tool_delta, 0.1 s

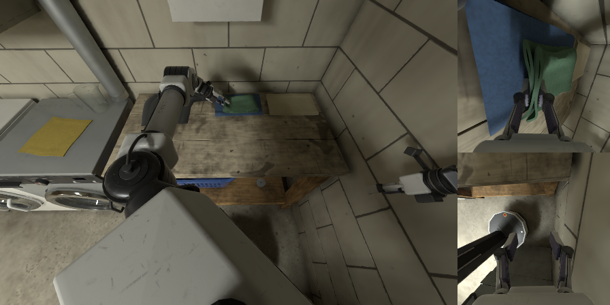R 502 510 178, -19 97 18, 98 18 4, 60. L -18 653 786, 69 70 17, 70 -71 7, 13. Camera 1550, 0 84 54, 100 0 0

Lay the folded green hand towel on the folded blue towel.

R500500500 L500500501500500500498
